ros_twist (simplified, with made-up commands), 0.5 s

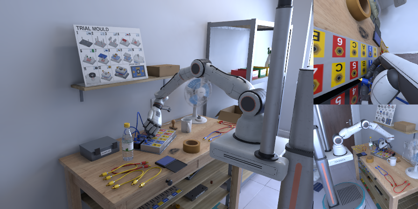R 730 52 49, 44 39 -81, -82 54 -19, 12, tips 24 42 154, 25 90 157, 9 62 105, -14 57 94, -30 56 85. Base. Camera -311 1085 641, 65 -71 -25, -74 -67 0

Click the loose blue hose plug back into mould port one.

twist: {linear: {x: 0.001, y: 0.003, z: -0.002}, angular: {x: 0.06, y: -0.01, z: -0.02}}
gripper: {position: 0.002}
thumb: {thumb_x: 0.000, thumb_y: 0.008, thumb_z: 0.000}
index: {index_x: 0.002, index_y: -0.015, index_z: 0.001}
middle: {middle_x: 0.000, middle_y: 0.000, middle_z: 0.000}
ring: {ring_x: 0.000, ring_y: 0.000, ring_z: 0.000}
little: {little_x: 0.000, little_y: 0.000, little_z: 0.000}
cmd_vel: {linear: {x: 0.000, y: 0.000}, angular: {z: 0.000}}
